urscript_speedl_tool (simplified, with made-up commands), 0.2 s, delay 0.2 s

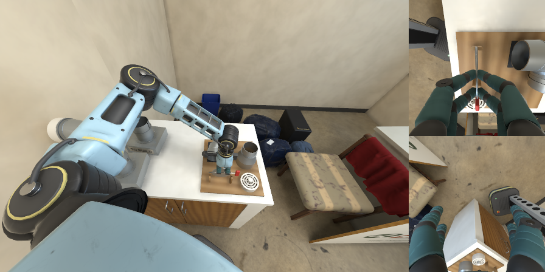R 571 507 -52, -8 100 2, -73 -4 -68, 112, tips 19 -66 131, 19 66 131, -19 66 131, -19 -66 131. L 81 571 302, 0 100 0, 7 0 100, 0, tips 19 5 131, 19 -6 131, -19 -6 131, -19 6 130. Base. Head 32 48. Camera 714, 0 75 66, 100 0 0

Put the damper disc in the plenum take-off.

right: speedl(in_tool([0.000, 0.000, 0.000, 0.00, 0.00, 0.00]), a=5)
right: rq_move(0)
right: set_thumb([0.000, 0.000, 0.000])
right: set_index([0.000, 0.000, 0.000])
right: set_middle([0.000, 0.000, 0.000])
right: set_ring([0.000, 0.000, 0.000])
left: speedl(in_tool([-0.001, 0.002, -0.004, 0.00, 0.00, 0.00]), a=5)
left: rq_move(255)
left: set_thumb([0.000, 0.000, 0.000])
left: set_index([0.000, 0.000, 0.000])
left: set_middle([0.000, 0.000, 0.000])
left: set_ring([0.000, 0.000, 0.000])
set_base([0.000, 0.000, 0.00])
set_head([0.00, 0.00])
